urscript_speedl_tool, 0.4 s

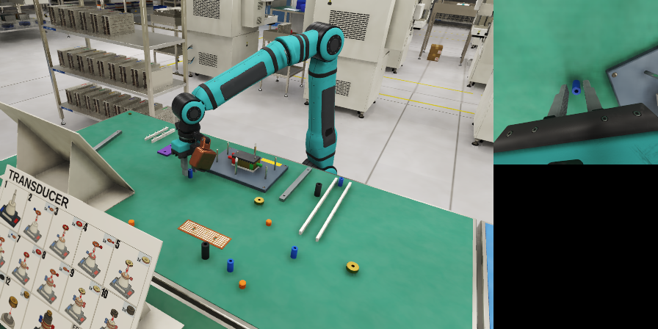R -158 632 1024, 0 100 0, 70 0 71, 27. Camera 1460, 3 50 86, 100 -6 0

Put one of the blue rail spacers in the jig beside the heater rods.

speedl(in_tool([0.000, -0.002, -0.019, -0.01, 0.00, 0.00]), a=5)
rq_move(255)
